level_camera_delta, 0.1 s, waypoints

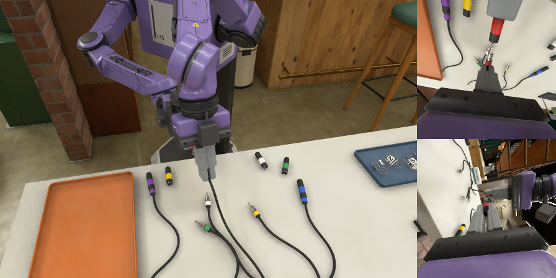R -38 434 470, 36 0 -93, 0 -100 -1, 12. L 3 426 372, 11 95 -29, 93 0 36, 4. Camera 524, 1 67 74, 100 -1 0

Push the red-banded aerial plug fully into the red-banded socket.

R501500500500499500488 L498500503500501500496
